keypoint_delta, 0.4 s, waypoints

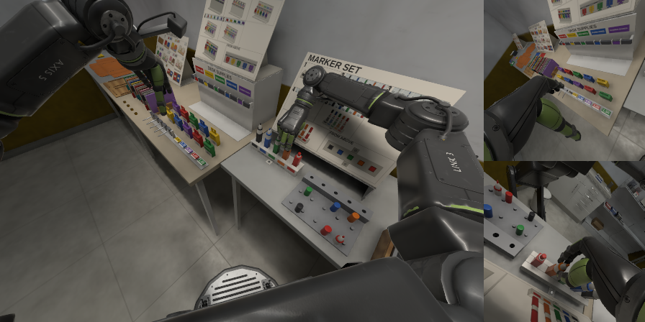R 177 412 440, 0 100 0, -67 0 -74, 12, tips 14 32 124, 24 59 126, 6 59 126, -10 41 59, -21 40 54. L -211 224 419, 0 100 0, 21 0 -98, 96, tips 15 12 123, 21 -106 124, 4 -106 125, -13 -107 122, -28 -104 102. Base. Camera 524, 0 76 66, 100 0 0

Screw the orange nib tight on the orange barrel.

R502501499498500476501500525t503515495i498491497m500493497r500501498l500500498 L501500499500499501500499501 B500500500
